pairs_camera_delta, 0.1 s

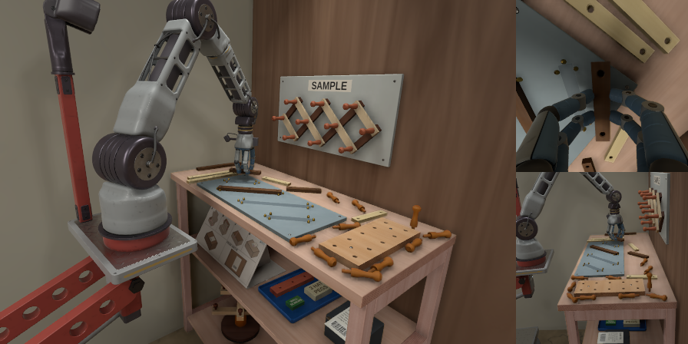R -53 -9 1192, -2 96 28, 30 -27 92, 17, tips 18 -17 145, 18 17 145, -18 17 145, -18 -17 145. Base. Camera 371, 2 -96 -28

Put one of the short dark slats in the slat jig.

position x=-9 y=+12 z=-36 rotation rx=-0.8 ry=-6.8 rz=-1.8 grip=-15 thumb thumb_x=+0 thumb_y=+24 thumb_z=-12 index index_x=+0 index_y=-34 index_z=-18 middle middle_x=+0 middle_y=-33 middle_z=-18 ring ring_x=+0 ring_y=+33 ring_z=-18 | base forward=+0 left=+0 turn_left=+0.0
